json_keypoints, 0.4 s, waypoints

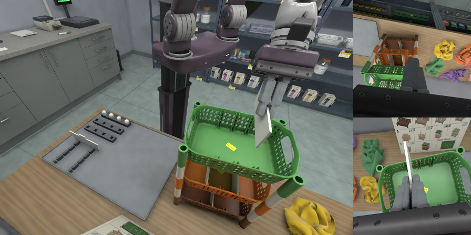R 511 -354 472, 24 -44 -87, -88 -48 0, 8. L 417 -2 480, 13 -34 -93, 93 37 0, 0. Base. Camera 567 -671 680, -52 51 -68, 67 74 5
{"right": {"points": [482.0, -300.8, 575.9, 523.2, -346.8, 472.1, 499.1, -360.2, 472.1]}, "left": {"points": [401.4, 39.1, 591.4, 426.1, 2.1, 479.5, 407.5, -5.2, 479.6]}, "base": [0.0, 0.0, 0.000]}

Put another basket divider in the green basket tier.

{"right": {"points": [496.0, -291.3, 532.9, 536.8, -337.2, 429.3, 519.2, -347.8, 429.1]}, "left": {"points": [400.8, 38.9, 591.6, 425.5, 1.9, 479.7, 406.8, -5.4, 479.8]}, "base": [0.0, -0.1, 0.000]}
